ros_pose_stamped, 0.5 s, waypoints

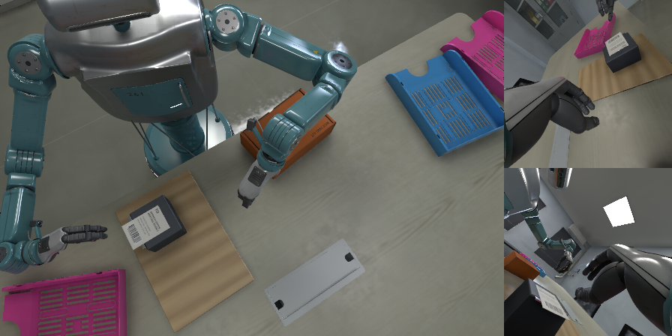R 541 -169 914, -1 88 -47, -1 47 88, 28, tips 15 25 124, 21 69 125, 4 68 125. L 502 232 918, -4 4 -100, -71 70 5, 16, tips 15 -32 124, 21 -62 125, 4 -62 125. Base. Camera 727 187 1744, -33 6 -94, 19 98 0
right_pose: {position: {x: 0.5410, y: -0.1692, z: 0.9142}, orientation: {x: 0.008, y: -0.857, z: -0.515, w: 0.002}}
right_gripper: {position: 0.0281}
right_thumb: {thumb_x: 0.0149, thumb_y: 0.0254, thumb_z: 0.1241}
right_index: {index_x: 0.0206, index_y: 0.0689, index_z: 0.1252}
right_middle: {middle_x: 0.0038, middle_y: 0.0681, middle_z: 0.1253}
left_pose: {position: {x: 0.5020, y: 0.2318, z: 0.9178}, orientation: {x: 0.385, y: -0.923, z: -0.024, w: 0.010}}
left_gripper: {position: 0.0157}
left_thumb: {thumb_x: 0.0147, thumb_y: -0.0315, thumb_z: 0.1242}
left_index: {index_x: 0.0210, index_y: -0.0623, index_z: 0.1255}
left_middle: {middle_x: 0.0042, middle_y: -0.0621, middle_z: 0.1251}
base: {forward: 0.0000, left: 0.0000, turn_left: 0.000}

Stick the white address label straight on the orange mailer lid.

right_pose: {position: {x: 0.5427, y: -0.1378, z: 0.8459}, orientation: {x: 0.012, y: -0.857, z: -0.516, w: 0.006}}
right_thumb: {thumb_x: 0.0150, thumb_y: 0.0250, thumb_z: 0.1241}
right_index: {index_x: 0.0207, index_y: 0.0688, index_z: 0.1252}
right_middle: {middle_x: 0.0039, middle_y: 0.0682, middle_z: 0.1248}
left_pose: {position: {x: 0.5024, y: 0.2317, z: 0.9174}, orientation: {x: 0.385, y: -0.923, z: -0.024, w: 0.011}}
left_thumb: {thumb_x: 0.0148, thumb_y: -0.0313, thumb_z: 0.1242}
left_index: {index_x: 0.0210, index_y: -0.0625, index_z: 0.1255}
left_middle: {middle_x: 0.0043, middle_y: -0.0619, middle_z: 0.1253}
base: {forward: 0.0000, left: -0.0001, turn_left: 0.000}
